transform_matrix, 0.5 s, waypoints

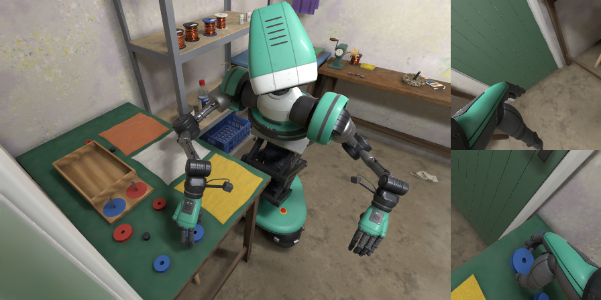R 673 15 795, 0 0 -100, 96 28 0, 50, tips 15 16 124, 24 80 125, 7 80 125, -10 40 59, -21 39 54. L 311 459 705, 0 0 -100, -100 0 0, 96, tips 15 12 123, 21 -106 124, 4 -106 125, -13 -107 122, -28 -104 102. Base. Camera 895 311 1488, -59 -44 -68, -59 81 -1
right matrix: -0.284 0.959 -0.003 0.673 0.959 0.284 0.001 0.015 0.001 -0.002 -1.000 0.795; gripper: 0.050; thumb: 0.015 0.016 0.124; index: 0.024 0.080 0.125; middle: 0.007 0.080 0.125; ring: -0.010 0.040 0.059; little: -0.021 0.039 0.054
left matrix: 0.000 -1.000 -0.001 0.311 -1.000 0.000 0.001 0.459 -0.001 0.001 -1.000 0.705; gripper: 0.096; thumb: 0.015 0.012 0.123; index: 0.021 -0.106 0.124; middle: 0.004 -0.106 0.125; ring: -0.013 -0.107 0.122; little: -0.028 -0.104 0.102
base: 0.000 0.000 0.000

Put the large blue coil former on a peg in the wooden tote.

right matrix: -0.284 0.959 -0.002 0.673 0.959 0.284 0.001 0.013 0.001 -0.002 -1.000 0.808; gripper: 0.035; thumb: 0.016 0.038 0.120; index: 0.023 0.067 0.123; middle: 0.006 0.068 0.122; ring: -0.011 0.042 0.057; little: -0.021 0.040 0.052
